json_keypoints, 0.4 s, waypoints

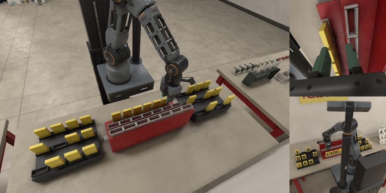R 381 152 134, 1 -1 -100, 100 -4 1, 32. Base. Camera 730 -173 658, -57 32 -76, 42 91 6
{"arm": {"points": [380.5, 152.9, 254.3, 355.0, 152.7, 134.2, 407.1, 150.8, 134.5]}, "base": [0.0, 0.0, 0.000]}

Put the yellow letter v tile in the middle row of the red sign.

{"arm": {"points": [403.0, 305.6, 239.3, 377.5, 306.8, 119.2, 429.6, 305.0, 119.4]}}
